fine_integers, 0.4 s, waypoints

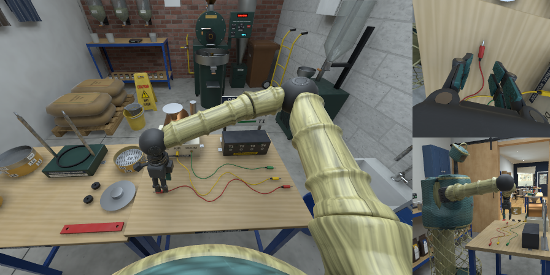R 509 134 72, 1 5 -100, 99 -14 1, 45. Base. Camera 134 -8 634, 75 -7 -66, -10 -100 0
50926,13398,7187,-23494,-20394,-693,4481,0,0,0

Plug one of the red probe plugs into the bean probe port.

50329,13456,6987,-22631,-21066,-641,4481,-34,0,2
